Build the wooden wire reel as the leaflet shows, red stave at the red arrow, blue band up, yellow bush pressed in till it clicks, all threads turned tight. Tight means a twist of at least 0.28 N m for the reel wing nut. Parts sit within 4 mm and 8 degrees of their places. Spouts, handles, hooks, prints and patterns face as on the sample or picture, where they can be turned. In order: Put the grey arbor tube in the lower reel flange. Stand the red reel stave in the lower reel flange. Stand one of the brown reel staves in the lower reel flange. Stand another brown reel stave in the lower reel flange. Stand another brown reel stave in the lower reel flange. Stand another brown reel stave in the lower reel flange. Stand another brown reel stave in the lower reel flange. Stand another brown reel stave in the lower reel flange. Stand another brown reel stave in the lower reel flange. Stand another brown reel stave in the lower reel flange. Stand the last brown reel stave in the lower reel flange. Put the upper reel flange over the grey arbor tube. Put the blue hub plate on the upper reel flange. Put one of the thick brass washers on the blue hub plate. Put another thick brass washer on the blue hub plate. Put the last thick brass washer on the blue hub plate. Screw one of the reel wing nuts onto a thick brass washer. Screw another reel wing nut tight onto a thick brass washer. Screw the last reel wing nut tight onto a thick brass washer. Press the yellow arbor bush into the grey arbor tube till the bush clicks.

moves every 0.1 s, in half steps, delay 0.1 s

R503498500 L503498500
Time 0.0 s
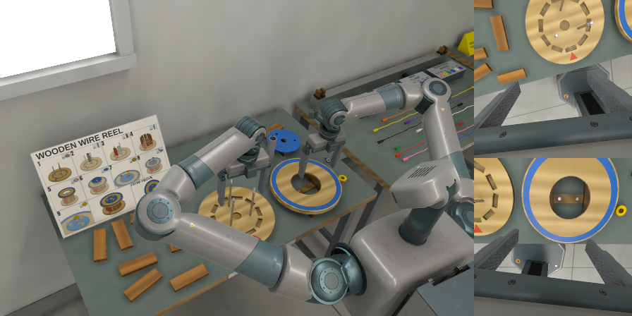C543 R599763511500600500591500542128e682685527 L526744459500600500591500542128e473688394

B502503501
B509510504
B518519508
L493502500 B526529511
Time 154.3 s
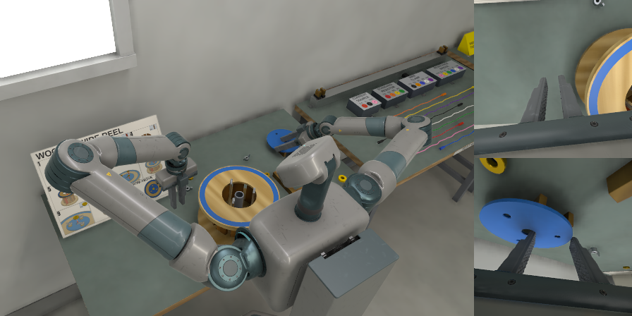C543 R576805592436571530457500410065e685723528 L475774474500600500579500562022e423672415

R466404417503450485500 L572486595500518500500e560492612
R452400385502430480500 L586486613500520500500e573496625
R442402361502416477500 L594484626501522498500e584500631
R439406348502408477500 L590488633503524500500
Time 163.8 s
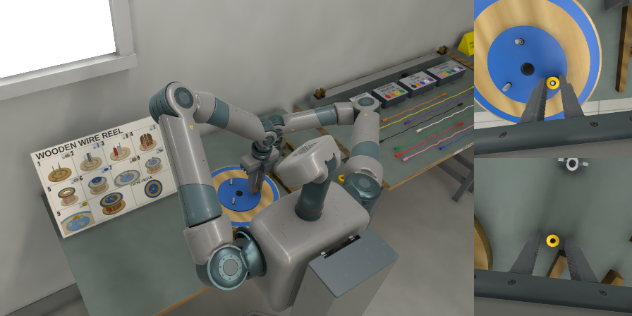C543 R561813551500600500567500574045e643723550 L542773493500600500582500557024e475662463

R500502497500500500467 L500512497
L500512497
R500498497 L500512497
L500512497
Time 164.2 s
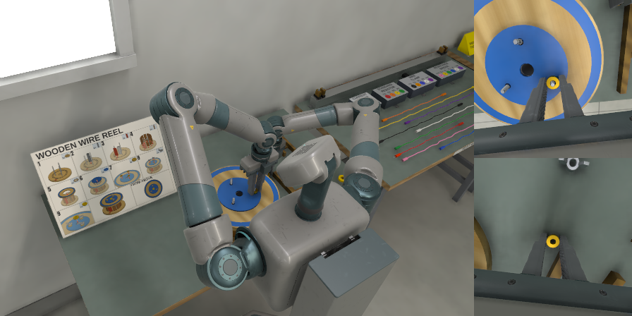C543 R561814551500600500567500574024e643724550 L542775493500600500582500557024e476663464

L500510497
hold
hold
hold
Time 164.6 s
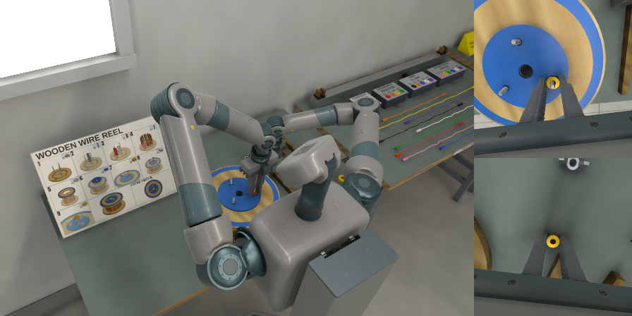C543 R561814551500600500567500574024e643724550 L542777493500600500582500557024e476663465

R500484497 L500500497500500500510
R500466497 L500496497
R496434492 L500486497
R490404486500502500500e498454499 L498468496
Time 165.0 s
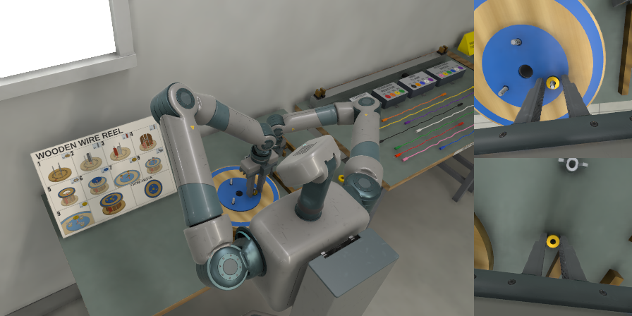C543 R561812551500600500567500574024e644723550 L542777493500600500582500557034e476664465

R475376470500504500500e484436501 L491438491
R459360451500506500500 L480414483e468460452
R442358429500508497500 L445408463e438456429
R430366416500510497500 L411418442e407460410
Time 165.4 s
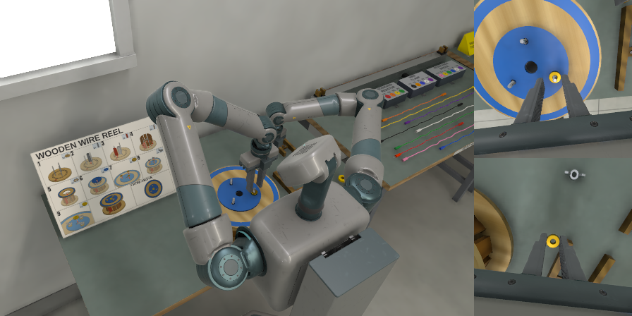C543 R557793547499600500569501572024e642714550 L540767492500600500582500557034e474660461

R421376404498510499500 L381442423e383474395
R412388396498512499500 L363464413e372490387
R408402388500512500500 L356478410e369502377
R403416382500512500500 L358482409e371514371
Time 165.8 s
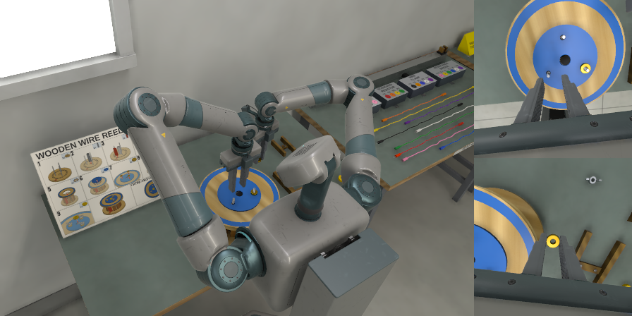C543 R545773532500600500573500568024e629702551 L522758480500600500582500557034e458654444

R399434377499512502500 L369484414e382520372
R397450375499510502500 L384488422e398526381
R406482387497510500500 L410492441e425524405
R422510406 L439494459
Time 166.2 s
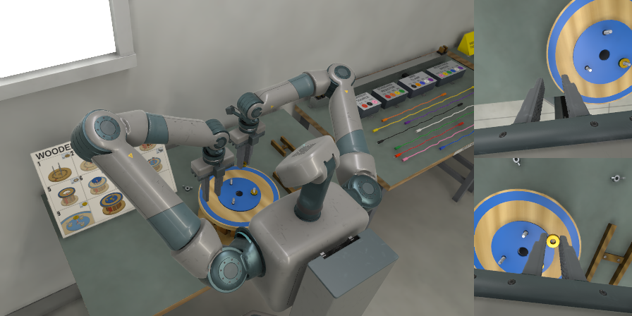C543 R529763512500600500578500563024e608690549 L501756467500600501582499557034e438656423

R451532438497506500500 L467496477499500502500
R476538468 L487496491
R495528489
R502516497
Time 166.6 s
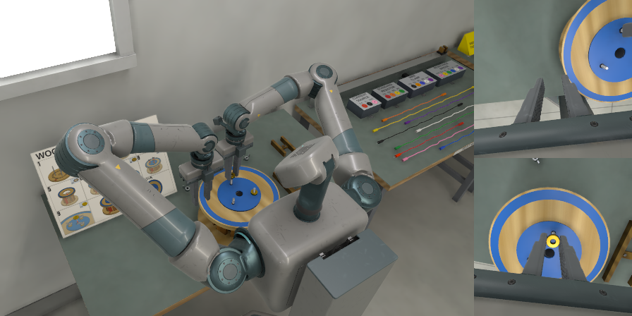C543 R520767502500600499580500561024e592690547 L495755463500600500582500557034e432659414

hold
hold
hold
hold
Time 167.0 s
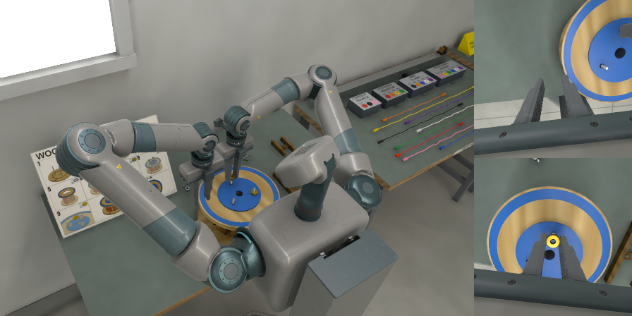C543 R520769502500600499580501561024e592691548 L495755463500600500582500557034e432659414

hold
hold
R504498501 L504500501
hold
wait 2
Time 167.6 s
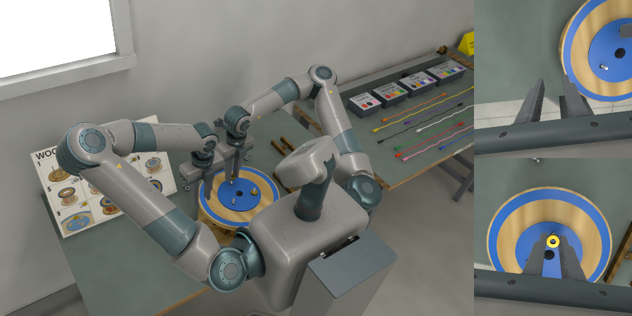C543 R521769503500600499580501561024e592691548 L495755463500600500582500557034e432659415

hold
R501500498
R501502498
R503506500502500501500
R503508500
R503510500
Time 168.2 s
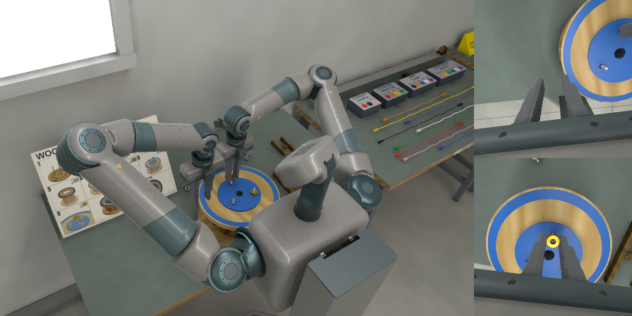C543 R521769503500600499580501561024e592691548 L495755463500600500582500557034e432659415

R501512498
R501512498
R501512498
R501512498
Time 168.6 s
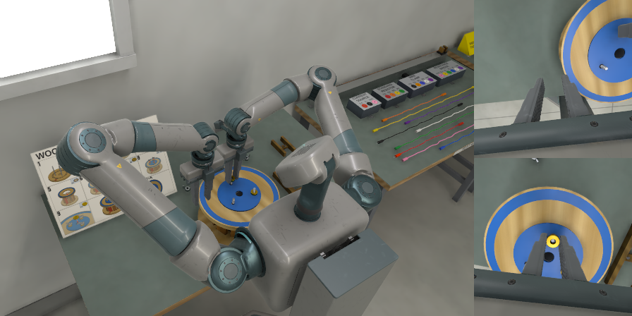C543 R521771503499600500580501561024e592693548 L495755463500600500582500557034e432659415

R503512500
R503512500
R501512498
R501512498
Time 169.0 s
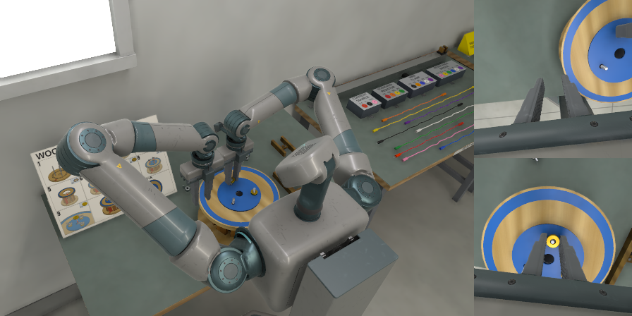C543 R521773503500600500580501561024e592694548 L495755463500600500582500557034e432659415

R501512498
R501510498
R501510498
R501510498
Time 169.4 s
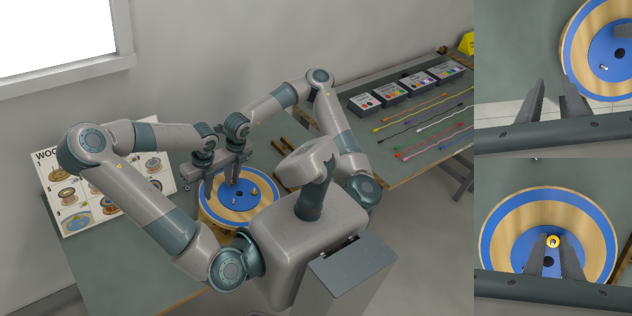C543 R521776503500600500580500561024e591695549 L495755463500600500582500557034e432659415

hold
R501504498
hold
hold
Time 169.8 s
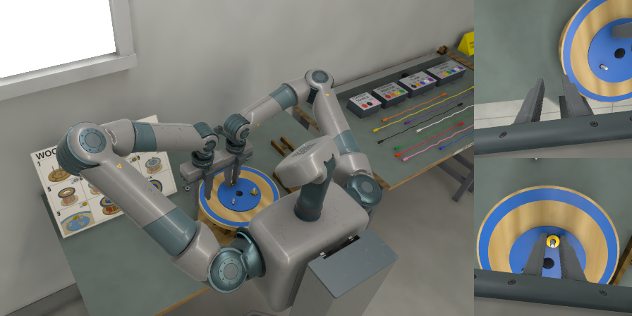C543 R521777503500600500580500561024e591696549 L495755463500600500582500557034e432659415

hold
R502500497500500500510
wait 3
R503496500
R503486500
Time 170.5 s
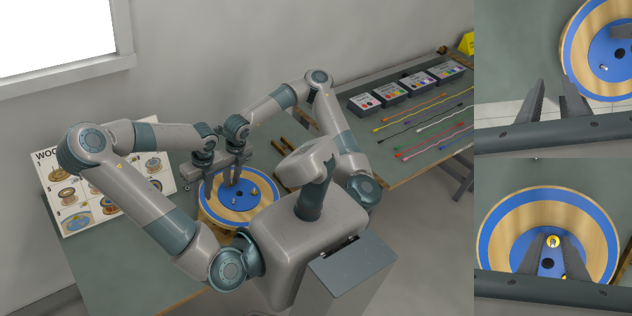C543 R521777503500600500580500561034e591696549 L495756464500600500582500557034e432659415

R500468503e503482495
R494442515e510466493
R492426536e520462492
R508444575500502500500e549482503
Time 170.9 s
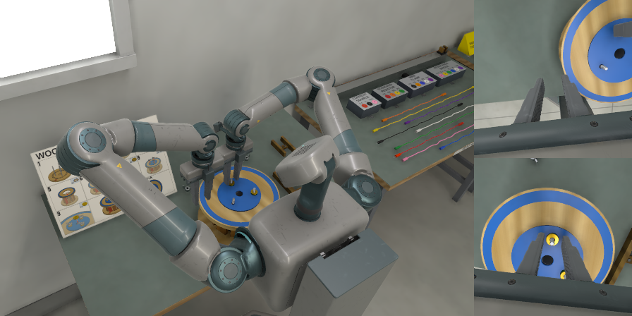C543 R520772504500600500580500561034e592694548 L495755463500600500582500557034e432658415

R536476609500504500500e583510515
R573512628500506500500e615534521
R603534627500506500500e638546520
R622544619500508500500e648550512
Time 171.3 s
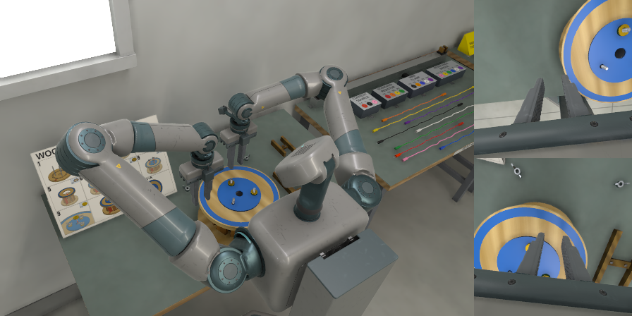C543 R526768521500600499581501559034e603693550 L495756463500600500582500557034e432658415

R629546612503508500500e650550503
R632548608503510500500e644552494
R629548609501508498500e640550486
R629548609501508498500e630548480
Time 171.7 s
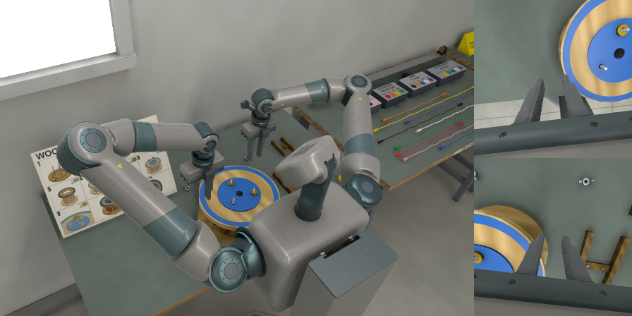C543 R546776540499600500583501555034e627701551 L495755464500600500582500557034e432659415

R629550609501508498512e622546474
R629548609501510498500e612542470
R630548610501510498500e602542467
R630548607501508498500e590538466
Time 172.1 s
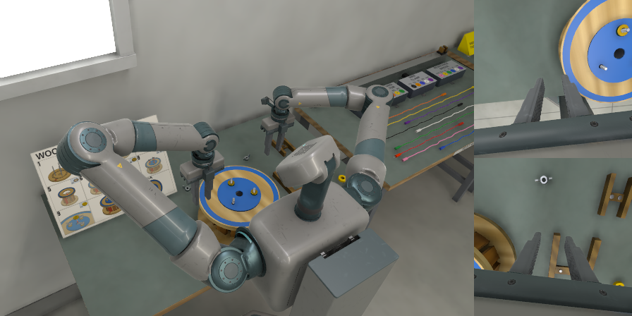C543 R566784558500600499586501551046e648708548 L495755464500600500582500557034e432659415

R629548609503508500500e582532465
R629548609503508500500
R629548609503510500500
R629546609501510498500
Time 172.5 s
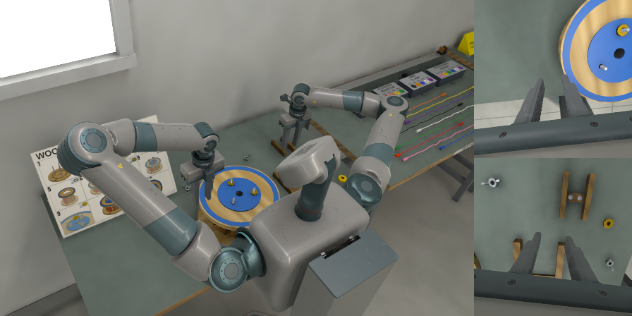C543 R586792576499600499588501547046e663714542 L495755464500600500582500557034e432659415

R626548606501508498500
R610556593501508498500
R589564575503506500500e508520496
R555562547
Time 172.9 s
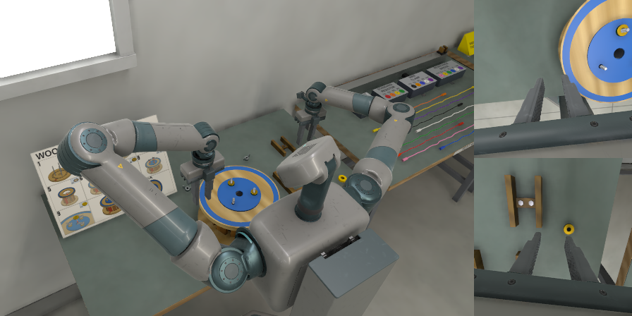C543 R606801593500600499590501543046e670719539 L495755464500600500582500557034e432659415

R527552524
R508532506
R500516500
hold
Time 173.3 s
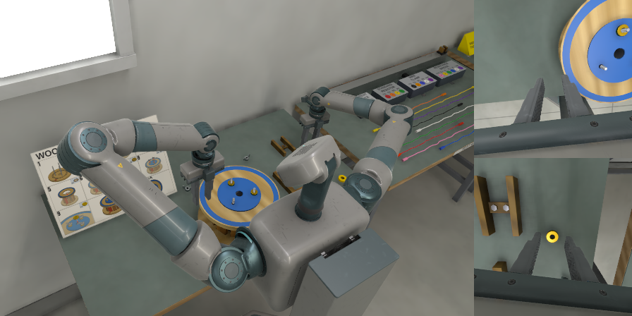C543 R611809598500600499591501542046e670721539 L495755464500600500582500557034e432659415

hold
hold
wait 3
R495494497
hold
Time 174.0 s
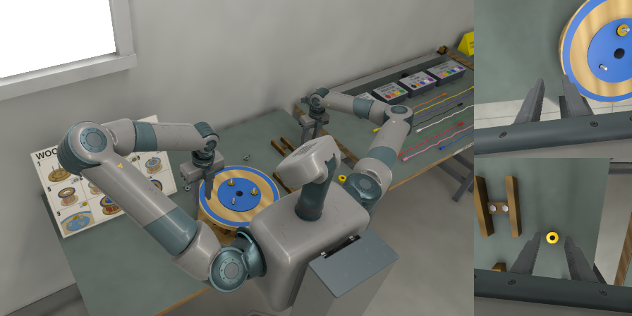C543 R611810598500600500591500542046e670722539 L495755464500600500582500557034e432659415

hold
hold
hold
R500508497
R500516497
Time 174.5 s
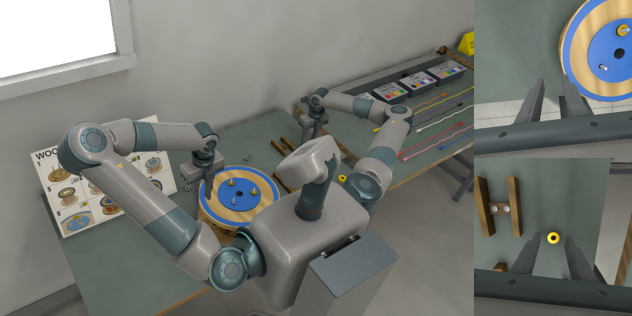C543 R610809597500600500591500542046e669722539 L495755464500600500582500557034e432659415

R501526496
R500526497
R500518497
hold
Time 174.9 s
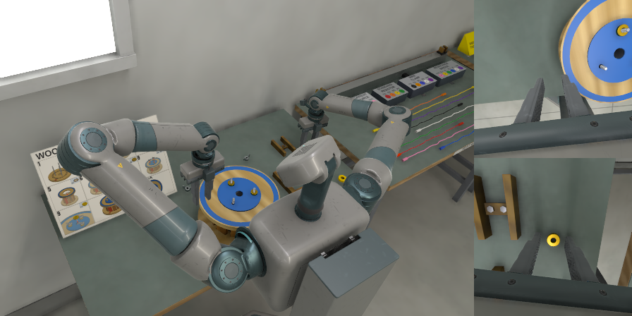C543 R610813597500600500591500542046e669723539 L495755464500600500582500557034e432659415

hold
R500498497501500498467
hold
hold
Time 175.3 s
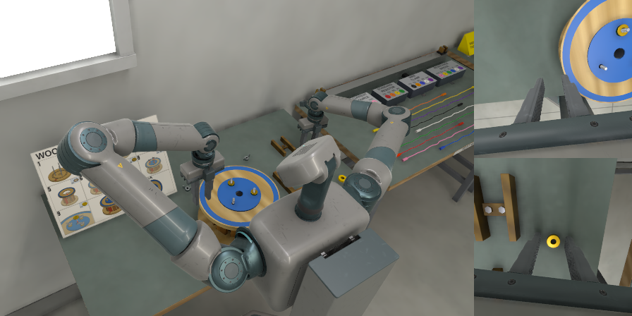C543 R610814597500600500591500542030e669723539 L495755464500600500582500557034e432659415

hold
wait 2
R500484497 L499502509500494500500
R499468494 L498508523500484500500
R487440481 L496518554500468500500
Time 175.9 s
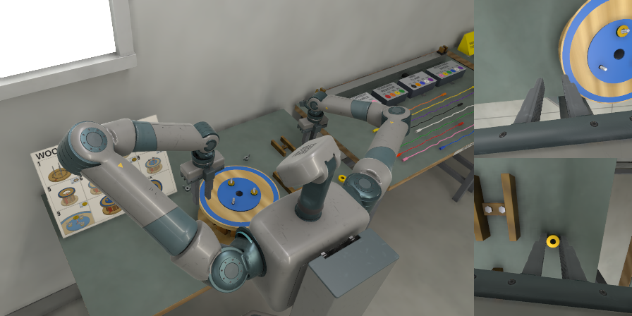C543 R610813597500600500591500542024e669723539 L495756464500600500582500558034e432659415

R470422459500498500500 L494526584500452500500
R445412429 L494536616500436500500e539508584
R426412401498496499500 L492544639503424500500e548512598
R413416384497494500500 L488550651502418501500e552520606
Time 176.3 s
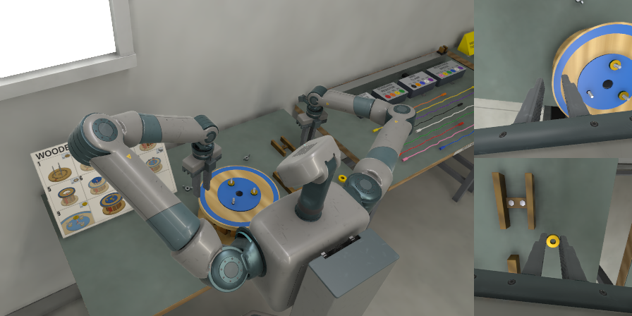C543 R605802591500600501590499543024e671720538 L495760478500600499563501577034e436659424

R407418375497494500500 L481554654502420501500e551532608
R405422371497494500500e474466513 L469562650502436501500e540550602
R402424369499494502500e462462519 L454570644503452500505e527564593
R401428366498494499500e453460525 L442582633504472501500
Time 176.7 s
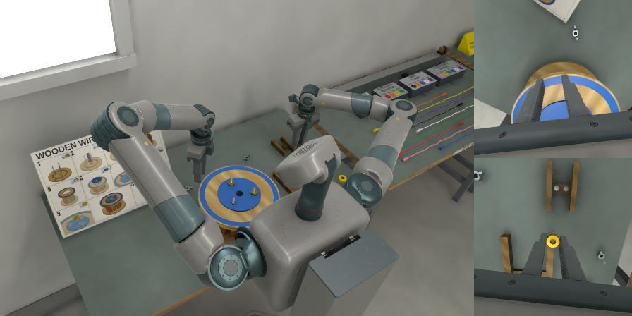C543 R591789572500600501589500545024e670716538 L491769503500600498527501596034e443664440

R400430365498494499500e436456531 L435596618
R398436364498494499500 L443616594
R398440364497494500500 L456634569e486626561
R397444363497494500500 L471638541e482624549
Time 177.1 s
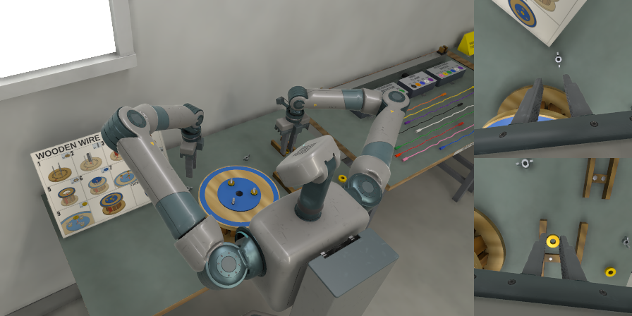C543 R575779551501600501588499548024e661709542 L482785522500600499518501598039e445677453

R398446361497494500500 L484630518e487610540
R396450360497494500500 L494602505e495578528
R394454359 L498570499e501550520
R394458359499494502500 L500538497
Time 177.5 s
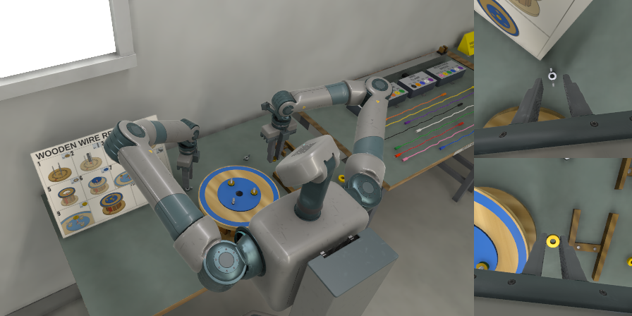C543 R559771529501600501586499551024e644700548 L479805526500600500518500598039e443694460

R393462357499494502500e334440509
R393466357497494500500e327440498 L500504497
R392470355497494500500e320442485
R391474356497494500500e319446472
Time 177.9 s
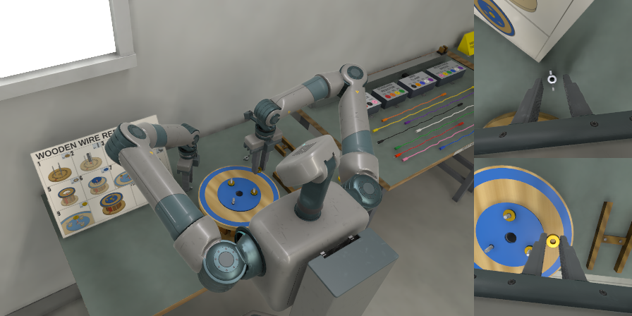C543 R543765507500600501584499554024e619690549 L479808526500600500519500598039e443697461

R394480359
R406500374499496502500
R423520394499496502500
R449534430
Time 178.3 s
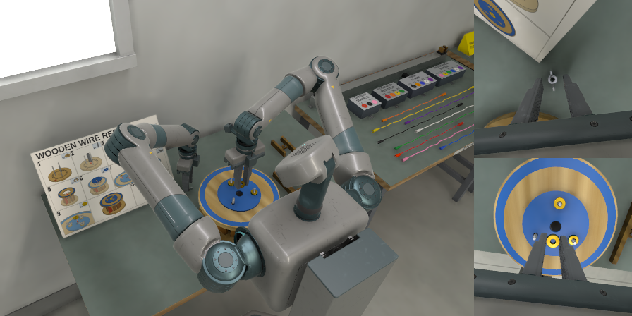C543 R527763486501600501583499556024e590681544 L479808525500600500519500598039e443697461

R473538461
R492530484
hold
hold
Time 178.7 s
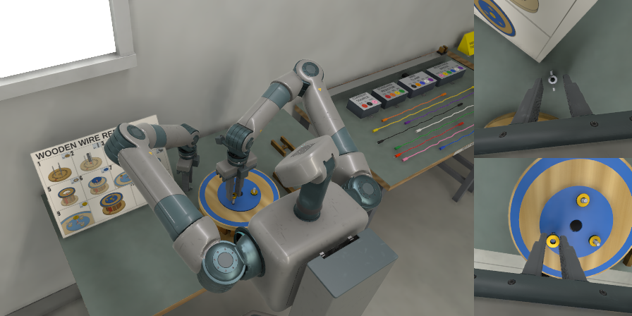C543 R522768480500600500582500557024e578684541 L479808525500600500519500598039e443697461

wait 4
R503500500
hold
R503500500
hold
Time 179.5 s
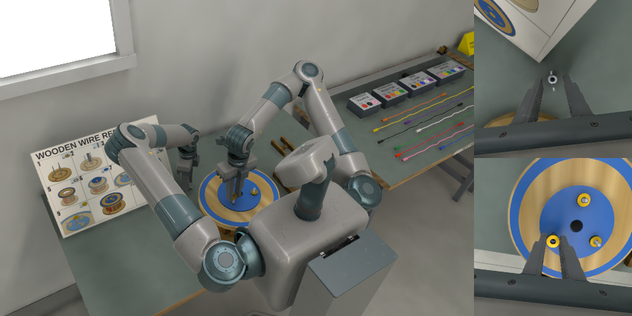C543 R522769480500600500582500557024e578684541 L479808525500600500519500598039e443697461

hold
R503500500 L501500498
R504502498 L501504498
R506506499 L501508498
R504508498 L500512497e495524504
R504510498 L500512497e490530500
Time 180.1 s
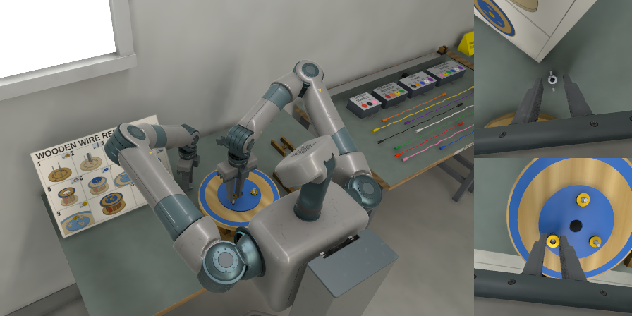C543 R523769480500600500582500557024e578685541 L479809525500600500519500598039e443697461

R501512498 L500512497e487538501
R501512498 L501512498500498500500
R501512498 L501512498
R501512498 L501512498
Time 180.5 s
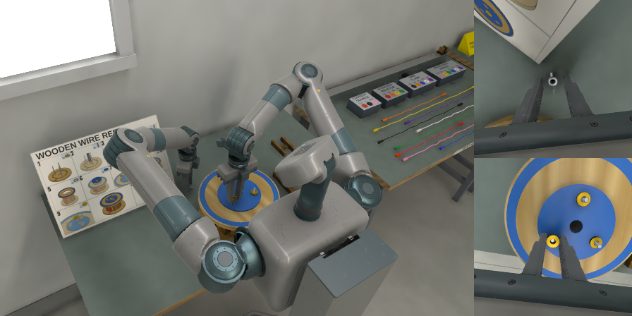C543 R523771480500600500582500557024e577686542 L479811525500600500518500598039e441701461

R501512498 L501512498500500500500
R501512498e496506499
R502512497
R501512498 L501502498500500500469
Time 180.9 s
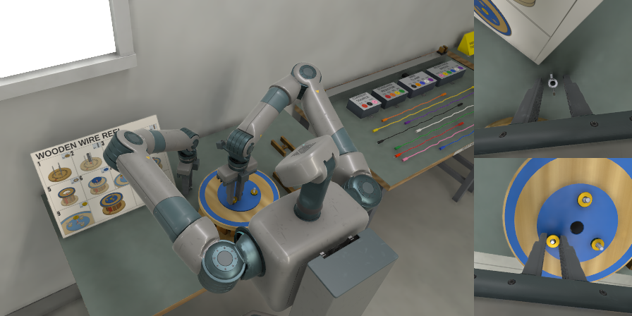C543 R523774480500600500582500557024e577687542 L479813525500600500518500598039e441703461

R501512498
R501512498
R501512498
hold
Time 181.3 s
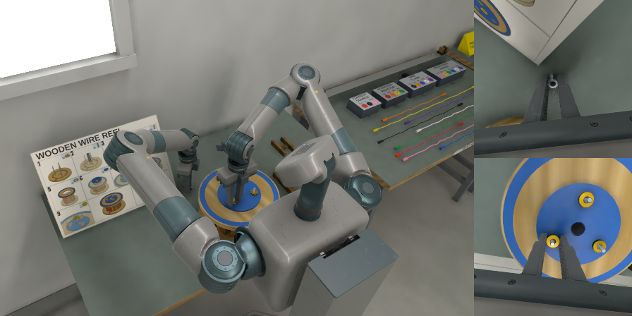C543 R523776480500600500582500557024e576688542 L479814525500600500518500598017e441704461

R502504497
hold
R501500498
hold
